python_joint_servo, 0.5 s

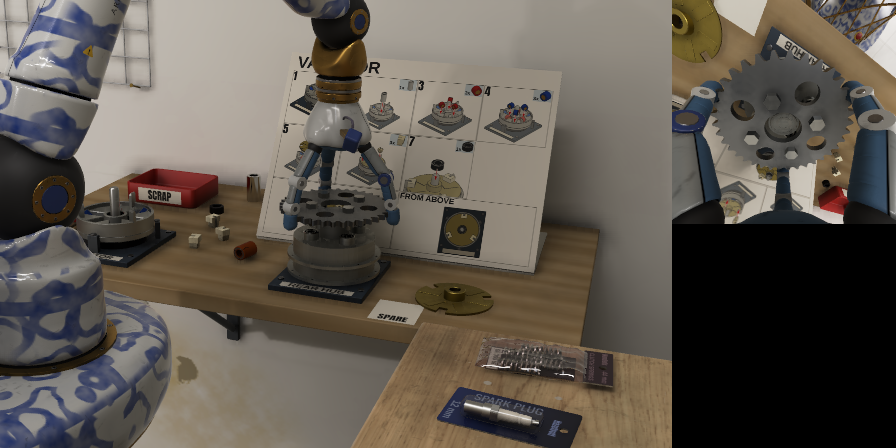R joints 8 20 -4 106 2 54 -120, 483 -88 97, 0 0 -100, -28 96 0, 141, tips 0 -80 146, 67 38 147, -69 38 147. Torso joints 506. Base. Camera -496 -750 473, 79 53 -32, 57 -82 3
arm.servo_j([0.145, 0.350, -0.073, 1.852, 0.031, 0.945, -2.086])
arm.gripper.move(0.141)
arm.move_thumb(0.000, -0.080, 0.146)
arm.move_index(0.067, 0.038, 0.147)
arm.move_middle(-0.069, 0.038, 0.147)
torso.move(0.506)
base.move(0.000, 0.000, 0.000)

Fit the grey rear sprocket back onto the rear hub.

arm.servo_j([0.146, 0.363, -0.071, 1.867, 0.032, 0.916, -2.086])
arm.gripper.move(0.126)
arm.move_thumb(0.000, -0.044, 0.151)
arm.move_index(0.016, 0.009, 0.148)
arm.move_middle(-0.017, 0.006, 0.148)
